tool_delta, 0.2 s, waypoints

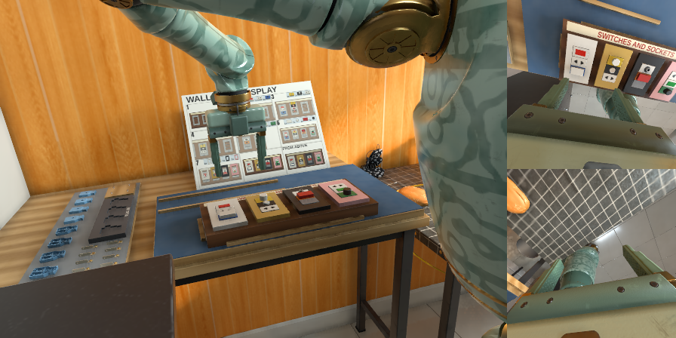R 694 294 825, 0 100 0, 99 0 -12, 110. L -48 243 681, 0 100 1, 97 0 23, 81. Base. Camera 408, -3 34 94, 100 8 0

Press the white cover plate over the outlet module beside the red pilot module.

R500499500 L498503497500499500500 B500500500
